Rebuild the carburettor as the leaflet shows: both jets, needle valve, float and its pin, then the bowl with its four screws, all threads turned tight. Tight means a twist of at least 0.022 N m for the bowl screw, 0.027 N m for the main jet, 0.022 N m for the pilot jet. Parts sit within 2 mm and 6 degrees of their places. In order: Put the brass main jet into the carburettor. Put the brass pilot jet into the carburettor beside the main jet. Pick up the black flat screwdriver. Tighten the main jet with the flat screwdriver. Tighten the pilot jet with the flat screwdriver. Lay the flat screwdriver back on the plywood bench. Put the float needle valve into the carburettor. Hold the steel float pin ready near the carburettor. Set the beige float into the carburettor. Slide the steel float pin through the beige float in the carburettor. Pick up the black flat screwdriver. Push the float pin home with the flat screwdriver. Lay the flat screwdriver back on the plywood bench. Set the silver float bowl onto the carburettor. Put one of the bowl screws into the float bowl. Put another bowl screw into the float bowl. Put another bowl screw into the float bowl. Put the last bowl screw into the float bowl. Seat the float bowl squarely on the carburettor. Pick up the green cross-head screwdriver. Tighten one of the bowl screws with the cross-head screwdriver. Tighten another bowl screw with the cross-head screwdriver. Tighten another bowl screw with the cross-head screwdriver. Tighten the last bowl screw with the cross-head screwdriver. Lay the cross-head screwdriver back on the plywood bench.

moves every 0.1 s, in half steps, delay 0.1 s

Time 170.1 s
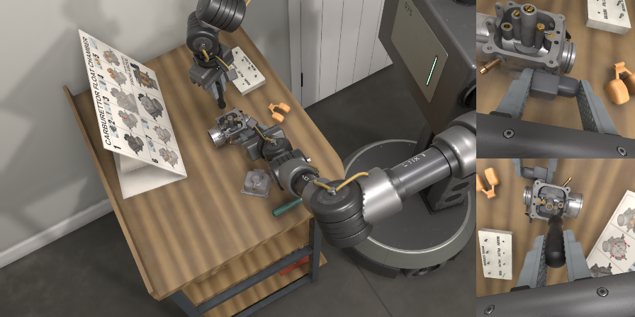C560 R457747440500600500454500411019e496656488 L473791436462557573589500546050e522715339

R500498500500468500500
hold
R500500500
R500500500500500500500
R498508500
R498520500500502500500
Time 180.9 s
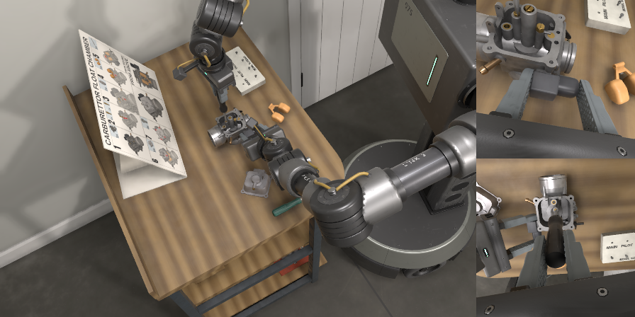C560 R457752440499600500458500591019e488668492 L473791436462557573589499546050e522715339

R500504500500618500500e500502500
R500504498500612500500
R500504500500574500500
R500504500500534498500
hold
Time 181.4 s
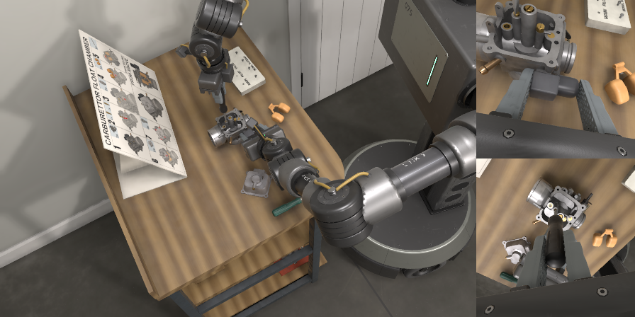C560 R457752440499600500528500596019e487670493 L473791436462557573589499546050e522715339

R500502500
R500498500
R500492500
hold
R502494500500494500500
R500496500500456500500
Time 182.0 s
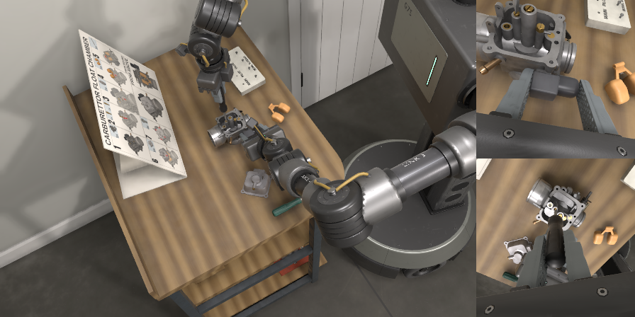C560 R457751440500600500529500596019e488669492 L473791436462557573589500546050e522715339

R498496502500416500500
R498496502500390500500
R500496502500384500500
R500494502500384500500
R500496502500384500500
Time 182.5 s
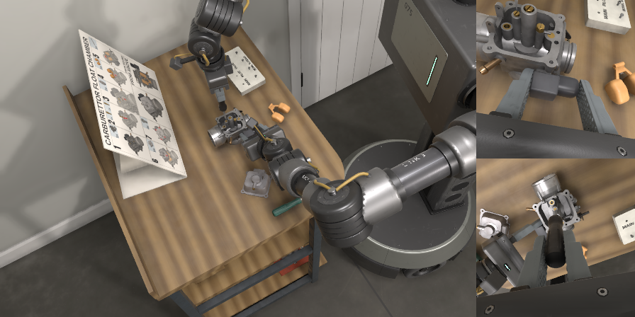C560 R457750440500600500455500589019e490664491 L473791436462557573589500546050e522715339

R498494502498384500500
R498496500498384500500
R498494500500384500500e509486496
R500496500500384500500e502496498
R498494500500384500500e498502502
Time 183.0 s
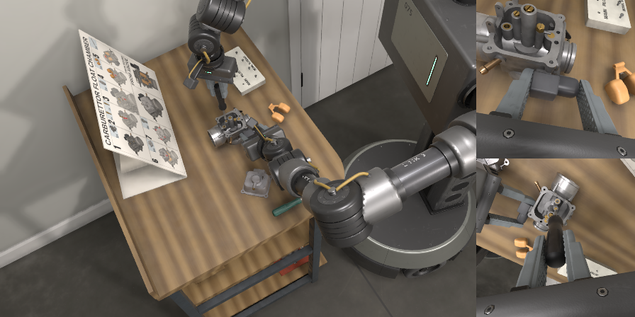C560 R457749440500600500402500522019e493660490 L473791436462557573589500546050e522715339

R498496500500382500500
R498496500500384500500e505494497
R500496500500384500500
R500494500500384500500
R500494500500390500500
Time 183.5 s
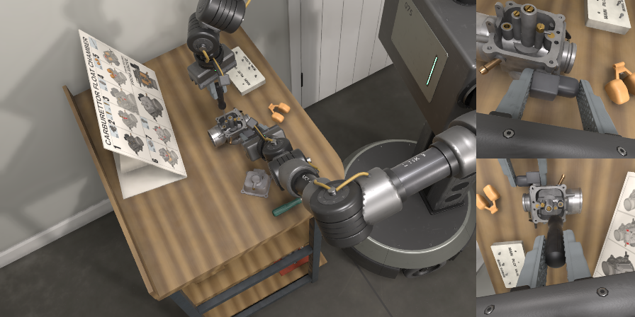C560 R457748440500600500435500424019e494658489 L473791436462557573589500546050e522715339

R500496500500428500500
R498500500500468500500
R498500500
hold
hold
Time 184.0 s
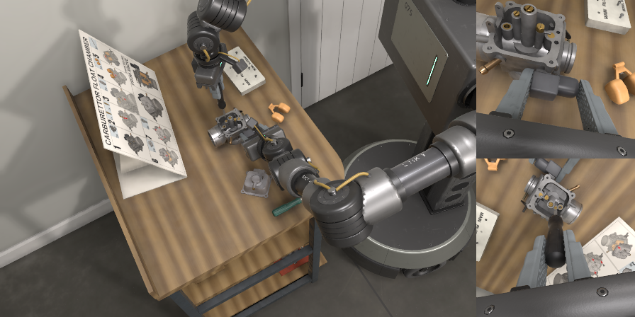C560 R456748440500600500473500404019e496656488 L473791436462557573589500546050e522715339

R500512500500502500500
R500522500500504500500
R500522500
hold
R500502500
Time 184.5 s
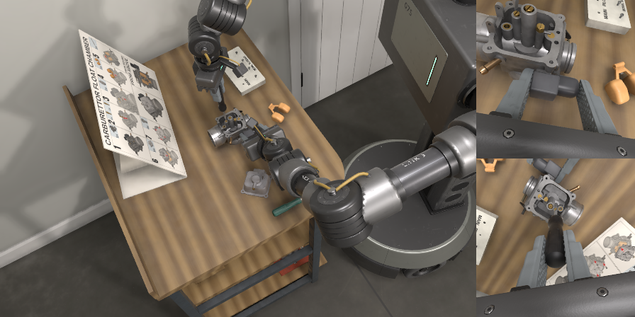C560 R457751440500600500471500404019e495658488 L473791436462557573589500546050e522715339

R500502500
R500504500
R498504500
R500506500
R500506500
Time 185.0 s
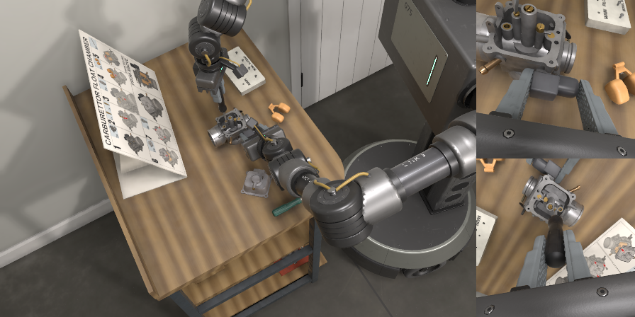C560 R456752440500600500471500404019e494658488 L473791436462557573589500546050e522715339

hold
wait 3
R500502502
hold
hold
R500504500502544500500
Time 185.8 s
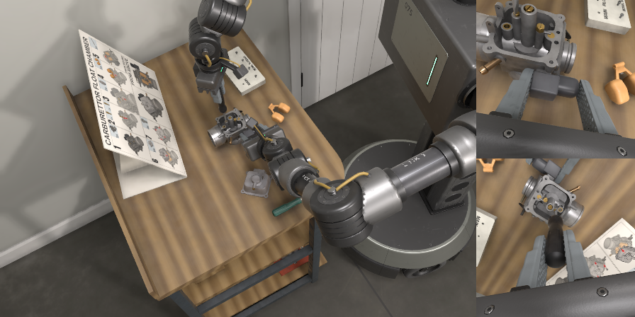C560 R457752440500600499471499404019e494659488 L473791436462557573589500546050e522715339

R500504500502588500500
R500504500500616500500
R500504502498618500500
R500504502498622500500
R500504500500620500500
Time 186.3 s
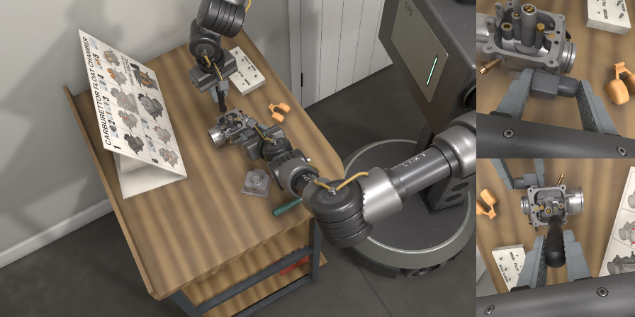C560 R457752440499600500408500460019e491664491 L473791436462557573589499546050e522715339

R500504500500620500500
R500504500500620500500
R500504500498620500500e490516508
R500504500498620500500
R500504500500620500500e498504502
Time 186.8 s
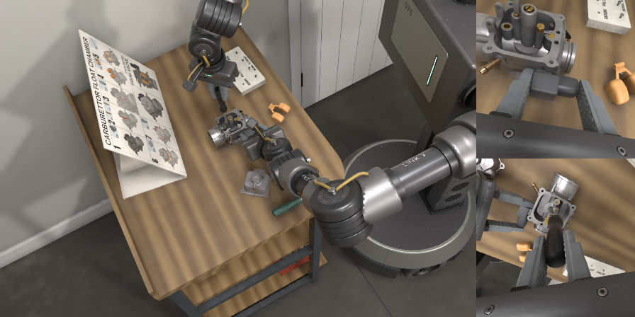C560 R457752440500600500412500547019e488668492 L473791436462557573589499546050e522715339

R500504498500620500500e498504498
R500504498500620500500e503496496
R500504498500618500500
R500504500500618500500e500500498
R500504500500612500500
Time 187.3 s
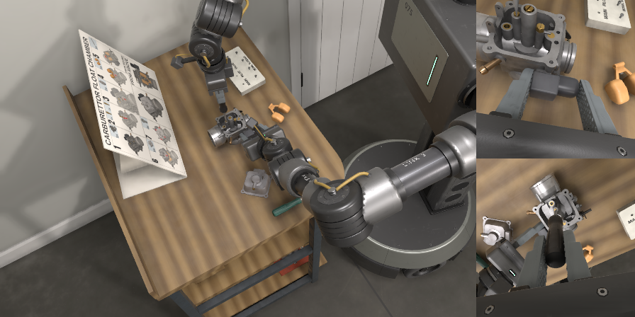C560 R457752440500600500502500600019e488669492 L473791436462557573589499546050e522715339

R500504500500576500500
hold
R498506500500508498500
R498504500
R498500500e504492499
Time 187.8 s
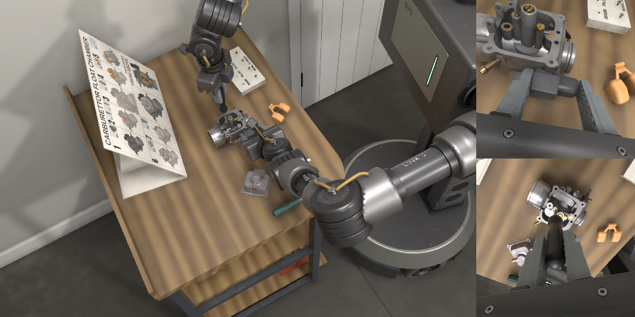C560 R457752440500600500535500594019e488669492 L473791436462557573589500546050e522715339

R500492500e510480500
R500478500e515470497
R500468500e515472497
R498474500e511480498
hold
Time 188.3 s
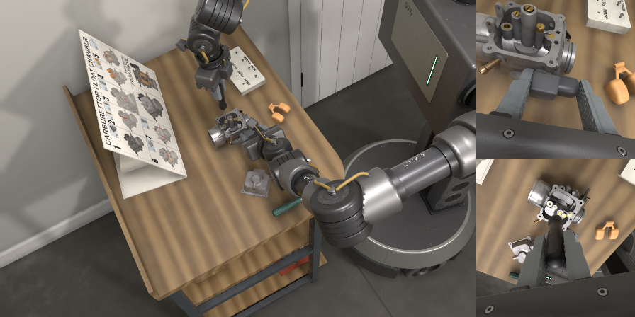C560 R457748440500600500535500594019e490664491 L473791436462557573589500546050e522715339

hold
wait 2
L500502502500500500518
hold
R500500500
hold
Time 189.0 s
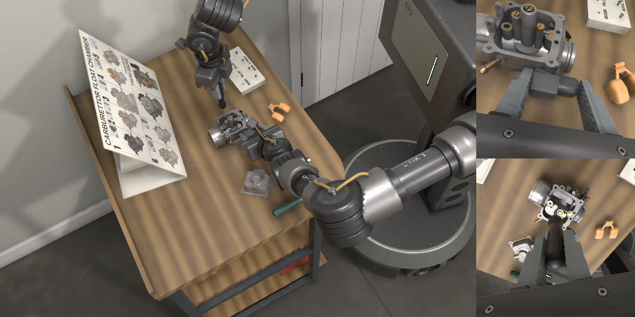C560 R457747440500600500535500594019e490664491 L473791436462557573589500546059e522715339

hold
hold
L500498500
hold
hold
R500480500 L509488485
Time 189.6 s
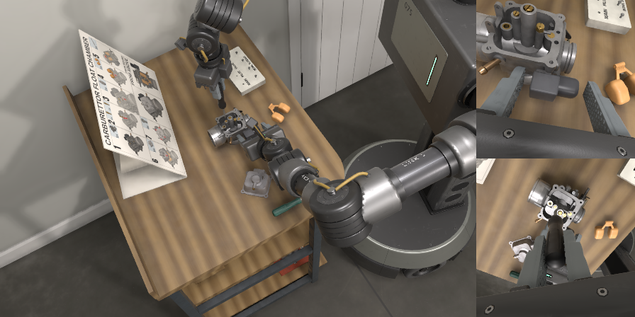C560 R457748440500600500535500594019e490664491 L473791437462557573589500546068e522715339

R502462500500498500500 L517476471500500500472
R504460499498488500500 L522464459
R508476499498474500500 L521458461504498503500
R512488500496454499500 L515448474509494506500
R514492501496434497500 L508436489514488511500e523486463
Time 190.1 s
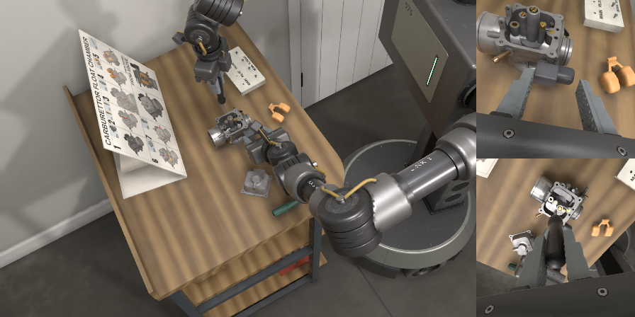C560 R458741440500600499527500596019e492660492 L477785430461556573588500547043e525710332

R518492499494418497500 L504410501523484516500e525492462
R523492498492410497500 L504388503531480522500e530504459
R523492498490408498500 L506378501534480524500e534518455
R523492498488408500500 L506382501535482522500e531522463
R520494500488406500500 L504406503529486519500e518524479
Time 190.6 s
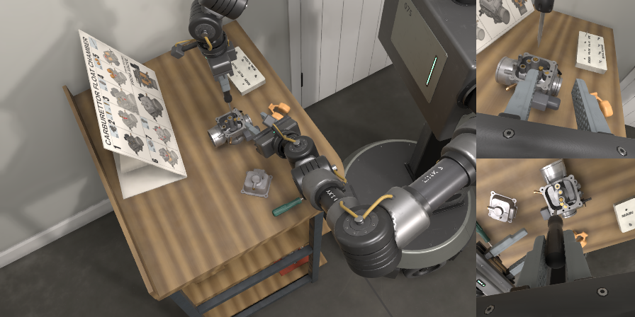C560 R462740439504600496462506592019e495656494 L478762429445535576581501558040e532709321

R520494500488406500500 L502432502522490514500
R521492498487406502500 L502464502513494508500
R523490498485406503500
R523492498485408503500e505488519
R520494500487412506500e503490517
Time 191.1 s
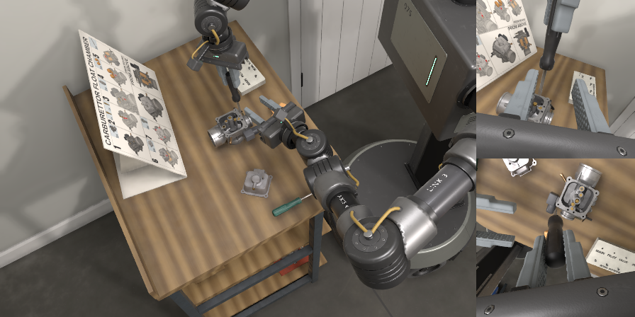C560 R467738439508599490408512537019e498651499 L479748429436517575576499565040e535713318

R516494501487428504500
R512496500491448503500
R506496499496472501500
R504498499498488502500
hold
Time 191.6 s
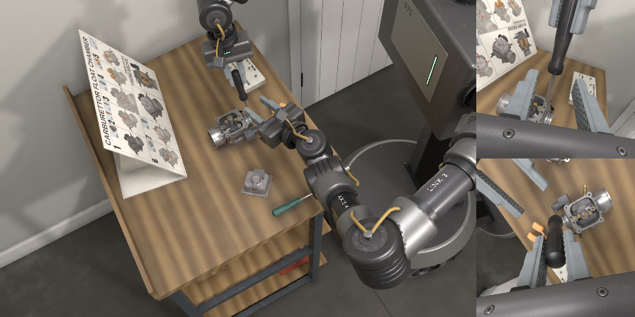C560 R471737439512598487402509482019e499649501 L479748429436517575576499565040e535713318

hold
hold
L490502512
L481506525
L473508536
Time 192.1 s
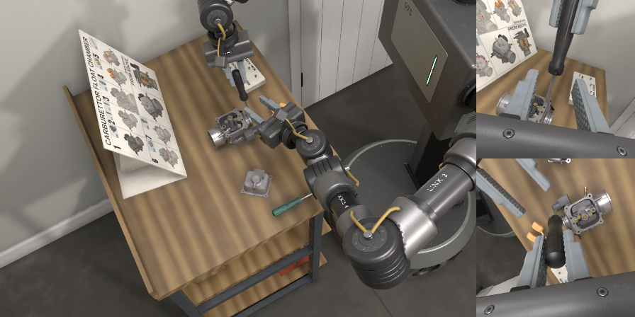C560 R471737439512598486402509482019e498650502 L478748430436517575576499565040e533714320

L471508539
L471506535
L477504528
L487502516
hold
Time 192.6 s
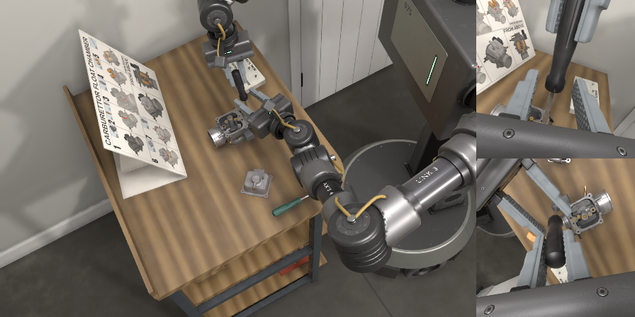C560 R471737439512598486402509482019e498650502 L471750438436517575576499565040e528715328

hold
L500500500500502500460
L500500500
hold
hold
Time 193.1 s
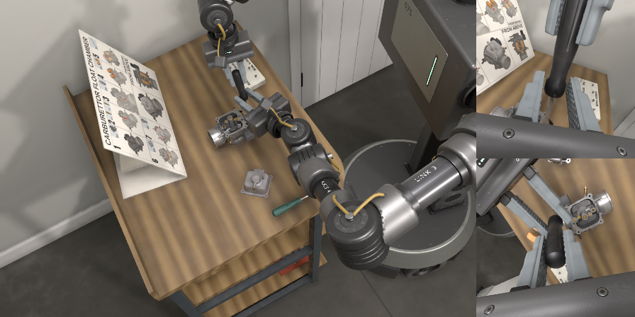C560 R471737439512598487402509482019e498650502 L471750439437517576577499564023e528715328

hold
hold
hold
hold
R500500500500500500517
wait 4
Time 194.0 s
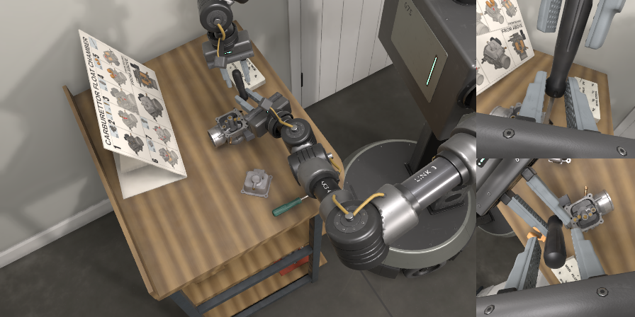C560 R471737439512598486402509482036e498650501 L471750439437517576577499564022e528715328

hold
R498486502
R495462505
R493442507
R495436507
R497452506
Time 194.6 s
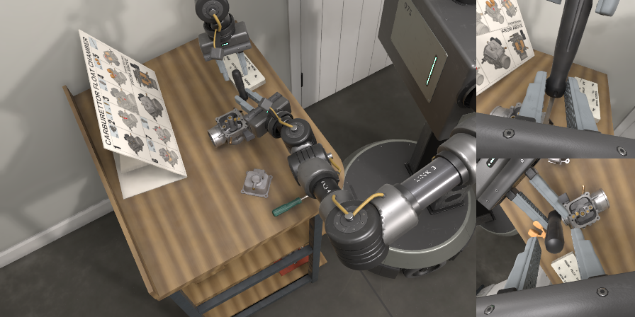C560 R470729440512598486402509482036e501647502 L471750439437517576577499564022e528715328

R497474504
hold
hold
hold
R498500512504520499480 L511510498501496482500e495480503
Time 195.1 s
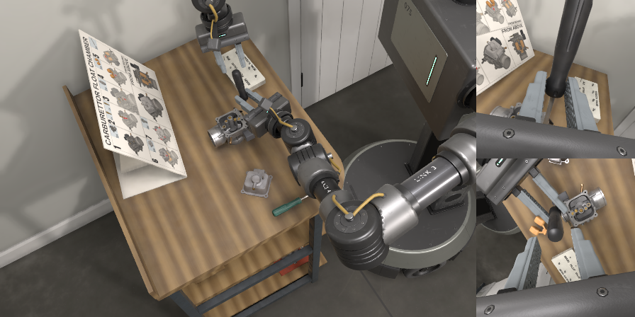C560 R469725440512598486402509482036e503644502 L471750439437517576577499564022e528715328

R495500526507542497500 L519524495503492462500e495462503
R490500543509570494500 L528536493504486442500e493444505
R488500557512590492500e491504527 L534544492504480430500e492436513
R486502565514604490500e494512544 L541552489504474423500e488428524
R486498565516608493500 L541550487503470425500e483422538
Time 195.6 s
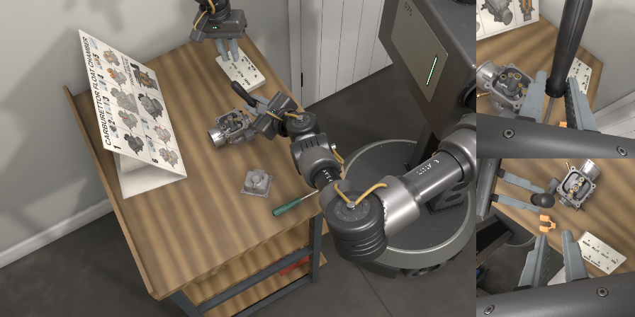C560 R467725451510599489410514540016e502645509 L478759437442543569559464572022e526704330

R488498567516610493500 L541550485501464425500e482422545
R488502567514612492500 L541550487499460427500
R486512567513612494500 L543548487497454428500
R486524567513612494500 L541548487494450432500
R486546567513612494500 L543546485491446435500
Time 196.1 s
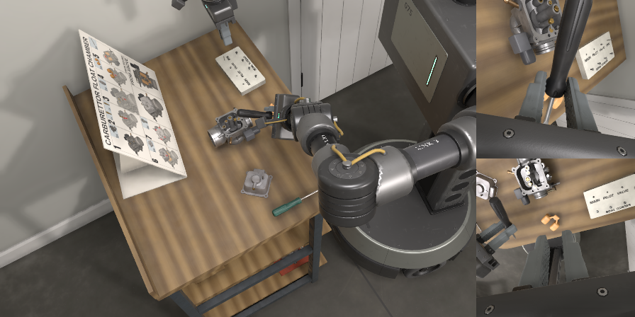C560 R464727467506599492481509598016e500650521 L488771434457574551502444583022e522689343

R486568567511610496500e478548555 L544546483491444439500e481462574
R486594567511608498500e474560556 L546546484488442443500
R486616565511608498500e470574556 L544546483483438446500
R487628563509606497500e468584551 L545544486481436450500
R487632563508606499500e473586548 L545542486478434453500
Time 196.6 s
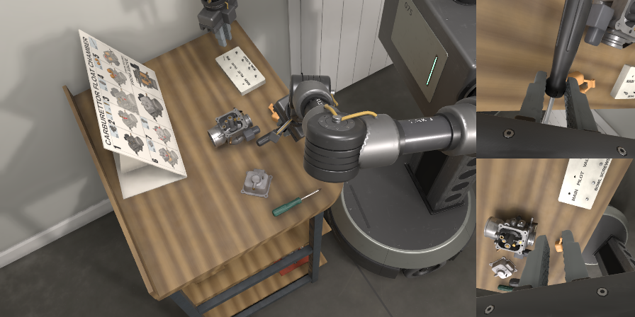C560 R461747481504600496560501580016e495662532 L497781430476593527445464575022e518683357

R487630561506604501500e480586545 L543540485475436459500
R489630561506604501500 L541538487474440465500
R489624559506600503500 L534544490478452474500
R490614555506594503500 L524550492485466483500
R492592543504574503500 L513556494492482490500
